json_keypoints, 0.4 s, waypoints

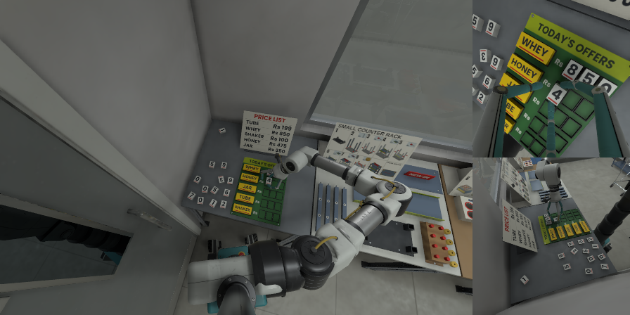R 441 -235 51, 11 30 -95, -33 -89 -32, 44, tips 0 -28 200, 25 14 200, -25 14 199. Base. Camera 42 -18 1154, 45 -5 -89, -12 -99 -1
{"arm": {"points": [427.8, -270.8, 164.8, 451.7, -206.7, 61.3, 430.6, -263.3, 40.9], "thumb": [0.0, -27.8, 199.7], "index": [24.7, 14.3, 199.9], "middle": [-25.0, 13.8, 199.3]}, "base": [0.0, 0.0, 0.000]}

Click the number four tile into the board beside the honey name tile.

{"arm": {"points": [426.7, -270.6, 147.2, 451.8, -206.4, 43.8, 429.4, -263.4, 23.2], "thumb": [0.0, -33.8, 199.7], "index": [24.6, 16.3, 198.8], "middle": [-25.1, 15.8, 199.5]}, "base": [0.1, -0.1, 0.000]}
